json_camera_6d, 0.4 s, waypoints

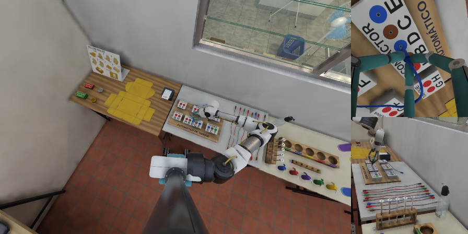R 181 26 1184, -37 37 85, -92 -2 -39, 6, tips 0 -15 201, 5 4 200, -7 3 200. Base. Camera 1218, 0 -36 -93
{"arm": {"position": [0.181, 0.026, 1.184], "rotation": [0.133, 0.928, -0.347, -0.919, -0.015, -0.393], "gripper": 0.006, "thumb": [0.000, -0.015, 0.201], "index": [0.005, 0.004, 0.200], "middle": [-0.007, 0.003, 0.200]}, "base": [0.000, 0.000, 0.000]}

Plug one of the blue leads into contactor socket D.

{"arm": {"position": [0.180, 0.028, 1.192], "rotation": [0.133, 0.929, -0.345, -0.920, -0.014, -0.392], "gripper": 0.000, "thumb": [0.000, -0.008, 0.198], "index": [0.003, -0.001, 0.199], "middle": [-0.004, -0.001, 0.199]}, "base": [0.000, 0.000, 0.000]}
